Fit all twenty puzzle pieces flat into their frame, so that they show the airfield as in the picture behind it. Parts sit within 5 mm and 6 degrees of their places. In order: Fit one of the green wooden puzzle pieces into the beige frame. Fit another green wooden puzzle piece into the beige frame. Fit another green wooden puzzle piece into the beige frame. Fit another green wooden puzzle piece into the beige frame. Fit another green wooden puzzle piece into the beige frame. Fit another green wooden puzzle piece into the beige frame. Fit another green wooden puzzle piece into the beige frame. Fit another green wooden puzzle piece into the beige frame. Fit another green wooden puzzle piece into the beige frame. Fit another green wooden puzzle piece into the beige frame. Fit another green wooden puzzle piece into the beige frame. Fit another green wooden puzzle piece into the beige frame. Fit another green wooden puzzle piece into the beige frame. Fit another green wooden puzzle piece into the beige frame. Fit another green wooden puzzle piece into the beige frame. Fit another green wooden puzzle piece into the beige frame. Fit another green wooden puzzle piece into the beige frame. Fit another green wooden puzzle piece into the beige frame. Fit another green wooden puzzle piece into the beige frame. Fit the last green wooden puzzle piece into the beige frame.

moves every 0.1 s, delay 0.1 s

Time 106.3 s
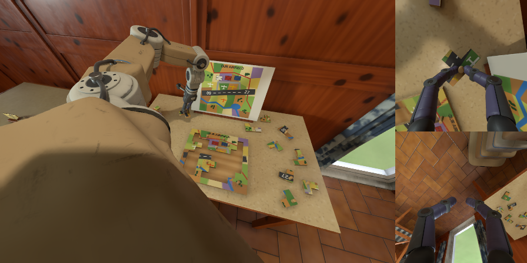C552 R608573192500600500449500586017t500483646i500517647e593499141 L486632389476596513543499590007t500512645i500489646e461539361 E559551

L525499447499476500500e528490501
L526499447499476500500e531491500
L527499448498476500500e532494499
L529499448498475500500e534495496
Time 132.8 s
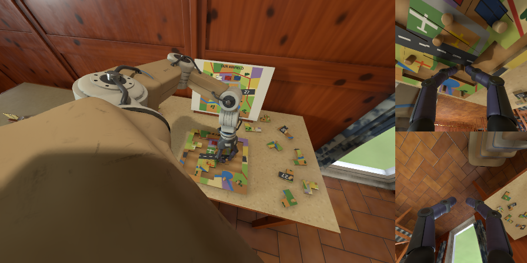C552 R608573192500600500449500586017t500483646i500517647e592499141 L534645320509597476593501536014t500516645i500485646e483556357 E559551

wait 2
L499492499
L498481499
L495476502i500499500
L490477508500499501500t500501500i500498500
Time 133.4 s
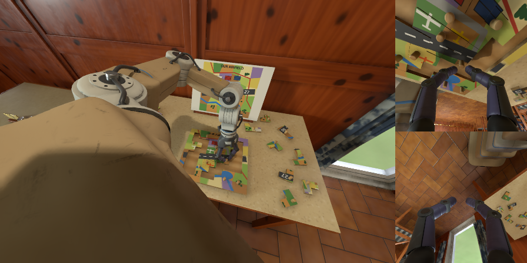C552 R608573192500600500449500586017t500483646i500517647e592499141 L532638321509597476593500536015t500516645i500485646e481553358 E559551

L480483516501496503500
L467488528502493504500t500501501
L458493536503492505500
L455496538503491505500
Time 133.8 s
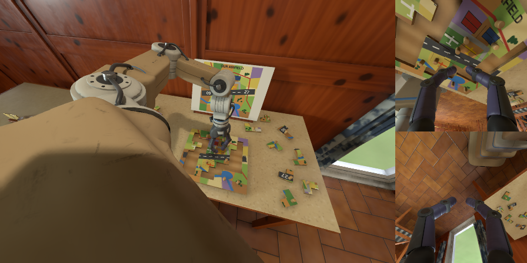C552 R608573192500600500449500586017t500483646i500517647e592499141 L520633332506598480590504544018t500517646i500483646e468548361 E559551

L455497538503491505500
L455498538504491505500
L455498538504491504500
L454498539504490504500
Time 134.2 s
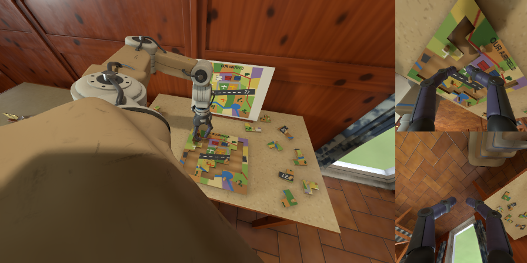C552 R608573192500600500449500586017t500483646i500517647e593499141 L501633349502599485582507557018t500517646i500483646e450544360 E559551

L454499538504491505500
L455499538505491505500
L456498537505491504500
L455498538505490504500
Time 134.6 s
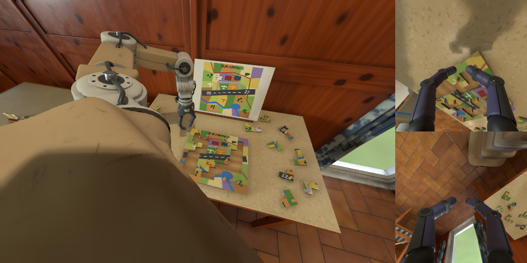C552 R608573192500600500449500586017t500483646i500517647e593499141 L481633367498600491573508568018t500517646i500483646e438540356 E559551

L454499538505490504500
L455499537505491503500
L455498538505491503500
L455498539506490504500
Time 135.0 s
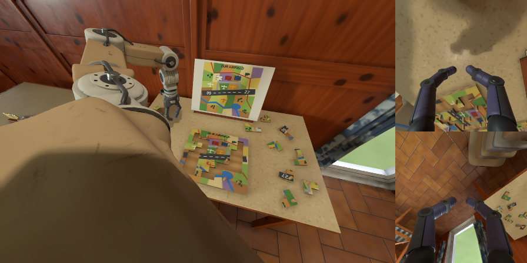C552 R608573192500600500449500586017t500483646i500517647e593499141 L459633386494600497560506580018t500517646i500483646e432538353 E559551

L455499538506490504500
L455500538506491503500
L458501536506492503500
L462503532505492503500
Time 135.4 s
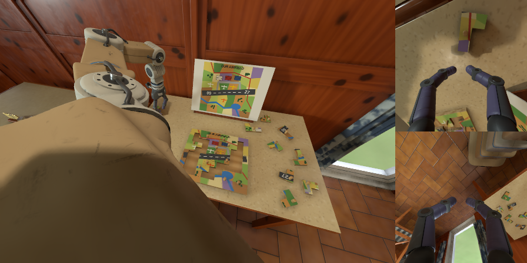C552 R608573192500600500449500586017t500483646i500517647e593499141 L441633401490599502550503587018t500517646i500483646e434540354 E559551

L472508524504494502500
L482514517504496501500
L490513509503498501500
hold
